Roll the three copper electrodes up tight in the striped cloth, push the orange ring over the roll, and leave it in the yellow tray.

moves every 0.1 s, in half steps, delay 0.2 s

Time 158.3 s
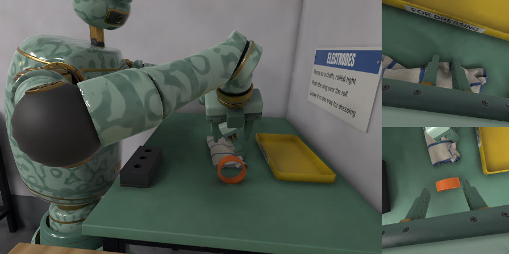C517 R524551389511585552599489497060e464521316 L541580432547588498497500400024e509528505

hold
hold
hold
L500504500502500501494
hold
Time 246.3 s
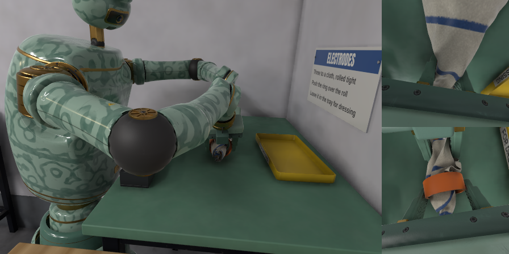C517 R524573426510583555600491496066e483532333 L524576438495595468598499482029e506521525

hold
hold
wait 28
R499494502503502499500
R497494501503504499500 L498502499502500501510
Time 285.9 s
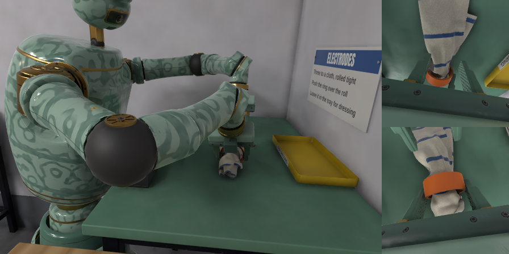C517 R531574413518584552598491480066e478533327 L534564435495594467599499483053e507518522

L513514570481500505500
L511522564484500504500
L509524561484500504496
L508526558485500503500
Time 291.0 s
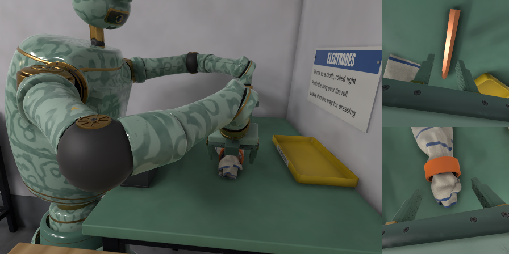C517 R528570402511582556598499482093e470532321 L547571471502600492595501531041e503514533

R488504442504500500500
R489506447504500500500
R493502468503500499500
hold
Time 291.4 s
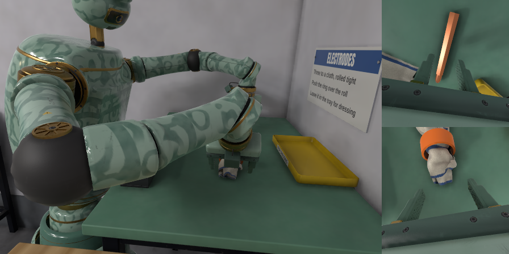C517 R525571388511579560598500482080e459533313 L549571472500600500592499539041e504512528

hold
R499500502
hold
hold
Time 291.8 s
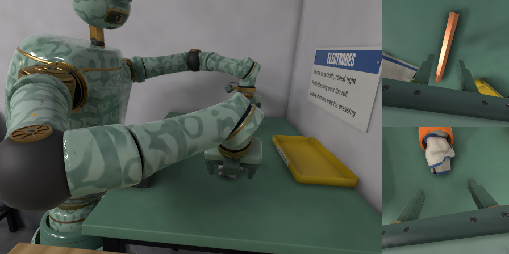C517 R525572385511579561598500482080e458533313 L549572472500600500592499539041e504512528

L497520501500500500495e502506501
Re501494498 L498540499500500500493e503516499
L500538500
L500526500500500500466
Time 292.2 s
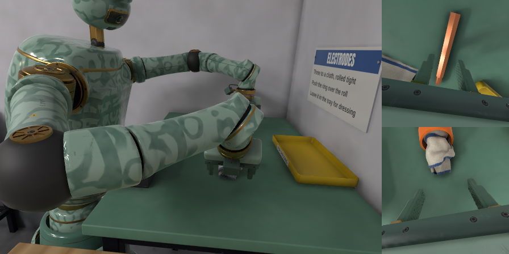C517 R525572385511579561598500482080e458532313 L548576471500600500592500539034e505514528

L497514501
hold
hold
hold
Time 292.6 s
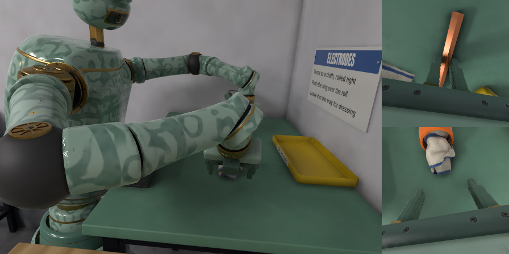C517 R525572385511579561598500482080e458532313 L549579471501600500592499539017e505515528

R500498500
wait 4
L499500502
L497490501
L498484499
L500484496500496500500
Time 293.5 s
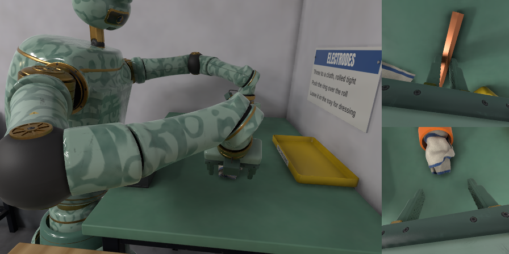C517 R525572385511579561598500482080e458532313 L549578471500600500592500539011e505515528

L504488489500472500500
L503490488500462500500
L501494494498478499500
hold
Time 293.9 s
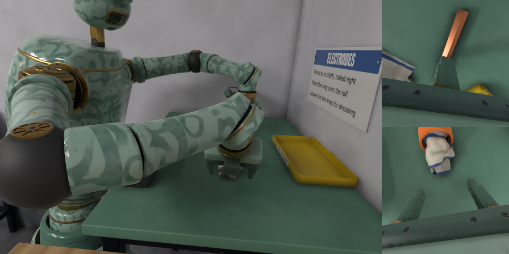C517 R525572385511579561598500482080e458532313 L549575469500600501585500553000e505512526

L499498502500500500500
hold
hold
L498498503500512500521
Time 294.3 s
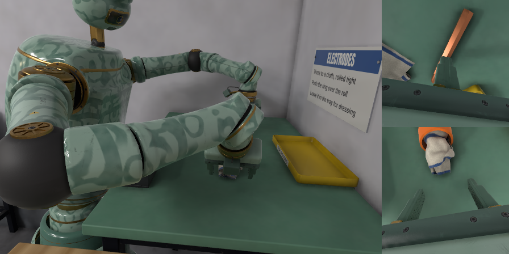C517 R525572385511579561598500482080e458532313 L549575469500600500583500555000e505512526

L498498508500522500540
L498498511500526500540
L499500509500526500516
L499514506500516500500
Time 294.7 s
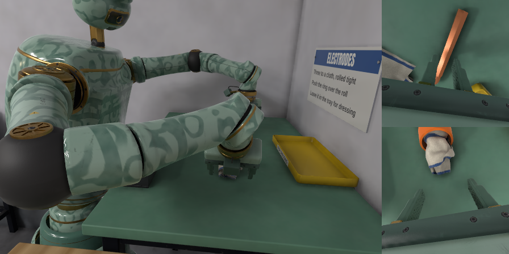C517 R525572385511579561598500482080e458532313 L549575471500600500590500543040e505513527

L499526502
L498522499
L498512499
L497508501
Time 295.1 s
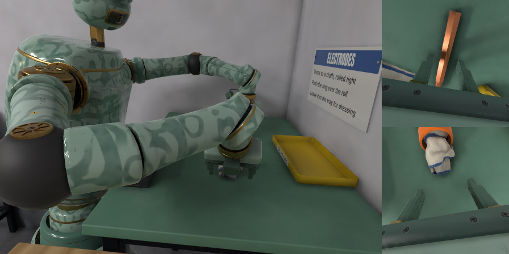C517 R525572385511579561598500482080e458532313 L549579471500600500593500537042e505516528

L499506502
L500504500
hold
hold
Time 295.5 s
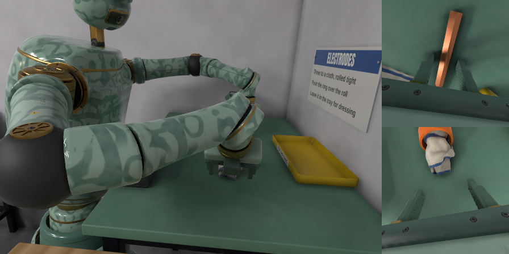C517 R525572385511579561598500482080e458532313 L549580471500600500593500537042e505517528

hold
L499498502500500500460
L499498502500500500460
L498500499500500500474
L498500499
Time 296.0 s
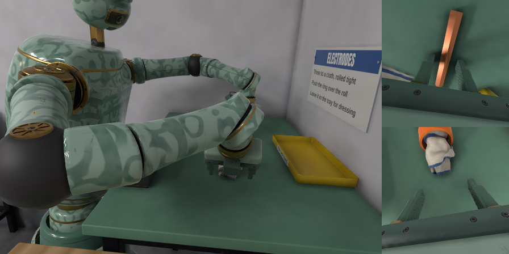C517 R525572385511579561598500482080e458532313 L549580472500600500593500537018e505517528

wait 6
L498490499
L498482499
L500478500
L499480497500496500500
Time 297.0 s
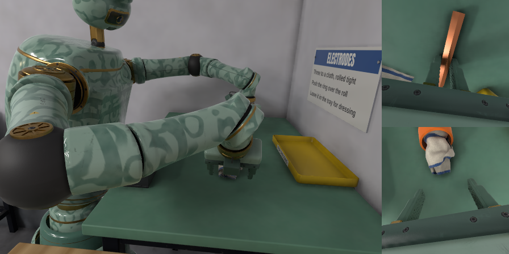C517 R525572385511579561598500482080e458532313 L549579471500600500593500537018e505516528

L502484489500474500500
L505488484500452500500
L504492481501442498500
L505494480499440497500
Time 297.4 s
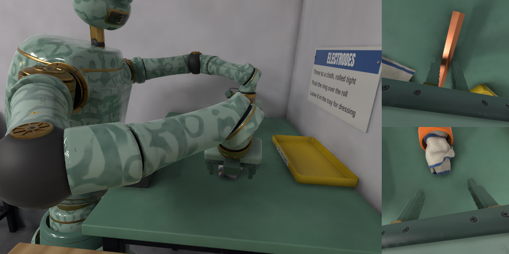C517 R525572385511579560598500482080e458532313 L549576470500600500587500550018e505513526

L506494478498440499500
L506494478498442499500
L506496478498442499500
L503496479500440500500
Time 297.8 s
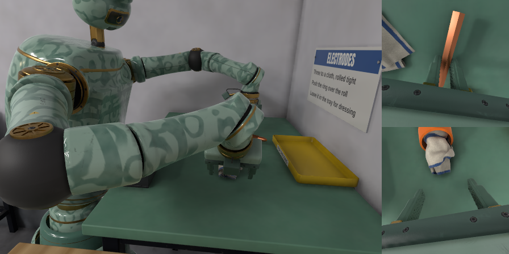C517 R525572385511579560598500482080e458532313 L551575465500600500555500584018e506510520

L506494478500440500500e500478468
L506496478498440499500
L507496476499440497500
L509496477499440497500
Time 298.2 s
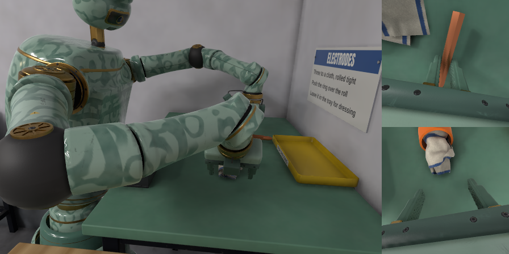C517 R525572385511579560598500482080e458532313 L552575460500600500511500599018e507506513

L510498476500442500500
L510498476500442500500e503506467
L509498477498440499500e505512475
L509498477498440499500e501510478
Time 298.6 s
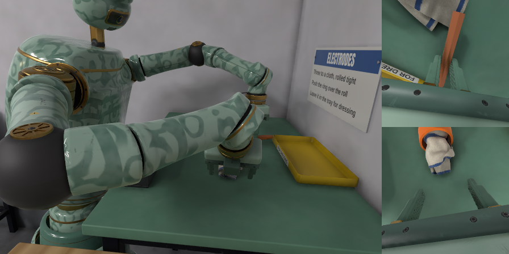C517 R525572385511579560598500482080e458532313 L555575455500600501465499594018e507505506

L509500477498440499500e504512472
L508500475498440499500e504516472
L508500475499442497500
L508502479501444498500
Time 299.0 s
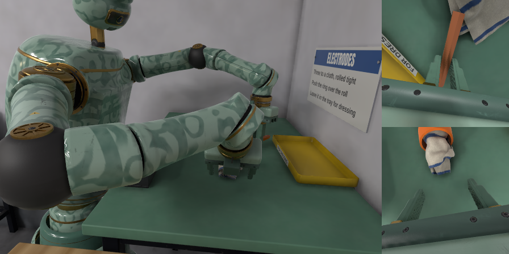C517 R525572385511579560598500482080e458532313 L557576449500600500426500568018e508508500

L506504485500456500500
L503506490498470499500
L502508492498476499500
L501508491500478500500
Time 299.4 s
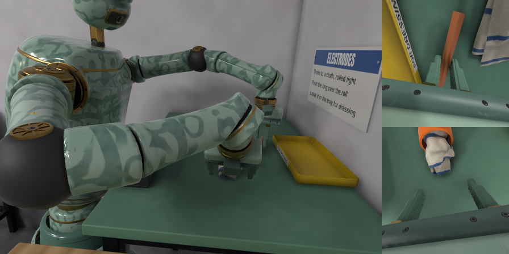C517 R525572385511579561598500482080e458532313 L559577445500600500406500535018e508510494

L499504495500486500500
hold
hold
L500500500
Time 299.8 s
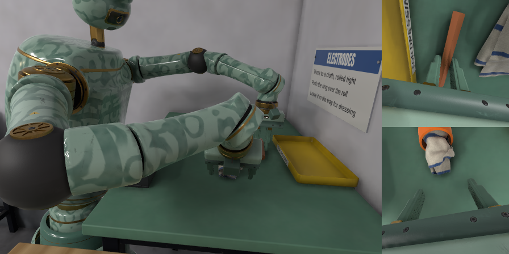C517 R525572385511579561598500482080e458532313 L559579444500600500403500523018e507511492

L500502500
L497504501
L497504501500500500510
hold
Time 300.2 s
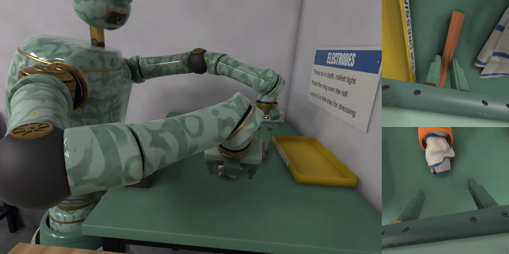C517 R525572385511579561598500482080e458532313 L560580444500600500403500523018e508511492

L500498500501500498511
hold
R504498500500500500488 L497494501500500500500
R528496500495500501500 L498474503
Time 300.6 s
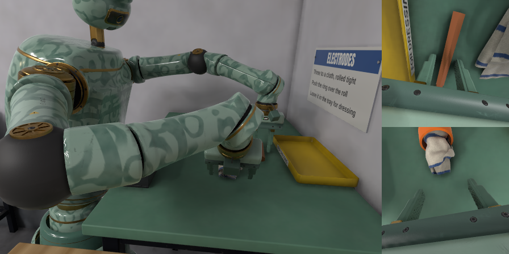C517 R525572385511579561598500482080e458532313 L560580444500600500403500523035e508511492

R555492502490500501488 L500452507500504500500
R565492503488500500500 L500452516500518500500
R566492501487500502488 L496460528500536500500
R563492507487500502500 L495472541502556501500
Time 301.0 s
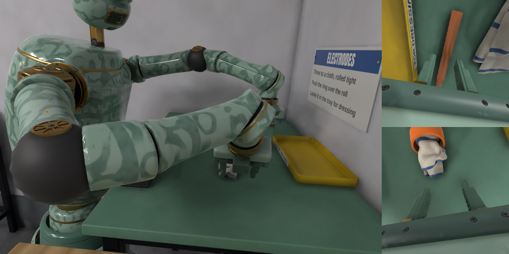C517 R533571385510582557598500482056e468531318 L560573445500600500403500526035e507507495

R555494516488502500500 L494482550501572503500
R544496532491502499500 L494488554501578503500
R535498548495500501500 L494486554502580501497
R525498561496500500500 L494484554502578501500e496498551
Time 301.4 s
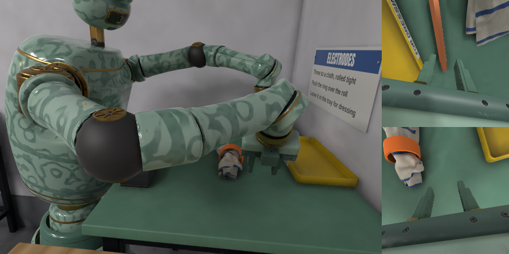C517 R546570388509586550598500482044e479530328 L559568454500600500426500567035e507506507

R516502567497500498497 L492486553501578503500
R512502572498500499500 L490486552501580503500
R513502573497502501500e533490547 L490488550500580500496
R514502571496502500500 L488492541499578497500
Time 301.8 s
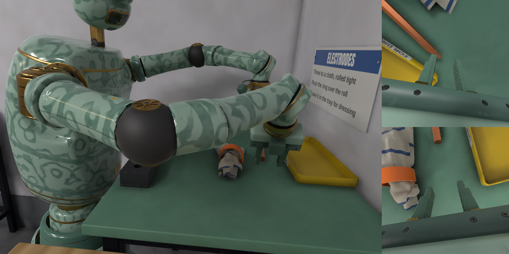C517 R552570401508588547598500483041e488529338 L557565466500600500478500598032e506507519

R514502571 L485494533496578495500
R514502571498500499500 L483496525492576493500
R514502571497500501500 L482498519491576492496
R513502573497500501500 L480498514491578492500
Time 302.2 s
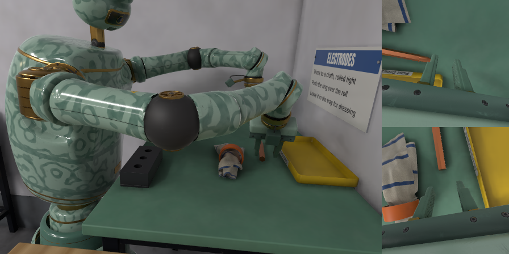C517 R555571417508589545598500482041e495528350 L555563475503600496538502593028e503512531

R512502567498500499500 L479498513489578491500
R507500539 L478498515488578493500
L476500514491578492496
L475500511489578491500
